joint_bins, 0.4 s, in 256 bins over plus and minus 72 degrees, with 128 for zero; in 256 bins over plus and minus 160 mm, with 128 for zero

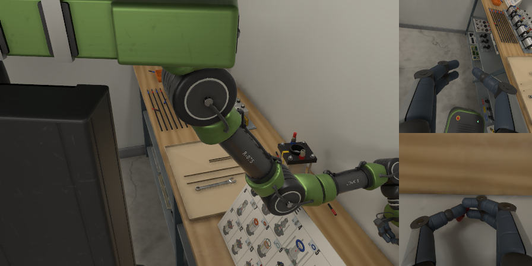R joints 70 29 65 -40 -84 -93, 217 -795 958, 3 -9 -100, 90 45 -1, 0, tips 0 -8 129, 12 3 130, -12 8 131. L joints 45 -16 134 69 -98 63, 442 328 1132, 76 0 -65, 15 -97 18, 24, tips 0 21 145, 12 -20 147, -12 -20 147. Torso joints 768. Base. Camera -486 -265 1780, 83 6 -55, 7 -100 1

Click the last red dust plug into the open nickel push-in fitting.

126 128 150 128 111 121 0 128 128 128 128 128 128 128 127 128 124 129 125 131 130 127 48 128 128 128 128 128 128 128 128 128 128 128 128 128
